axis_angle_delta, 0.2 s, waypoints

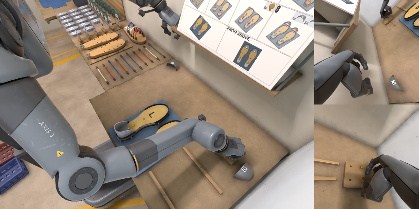R 522 -484 881, 0 0 -100, 89 -46 0, 8, tips 17 29 107, 26 64 109, 6 43 75, -13 40 67. L 653 79 1057, 21 5 -98, -37 93 -3, 12, tips 17 -26 107, 26 -66 109, 6 -44 75, -13 -40 66. Base. Camera 199 -577 1529, 27 54 -79, 86 -51 -6

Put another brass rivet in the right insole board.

right position: 0.1 0.3 -1.3; rotation: -0.21 -0.86 0.47 0.1; gripper: 0.8; thumb: 0.0 0.0 0.0; index: 0.0 0.1 0.1; middle: 0.0 0.0 0.0; ring: 0.0 0.0 0.0
left position: 0.0 0.0 0.0; gripper: 1.2; thumb: 0.0 0.0 0.0; index: 0.0 0.0 0.0; middle: 0.0 0.0 0.0; ring: 0.0 0.0 0.0
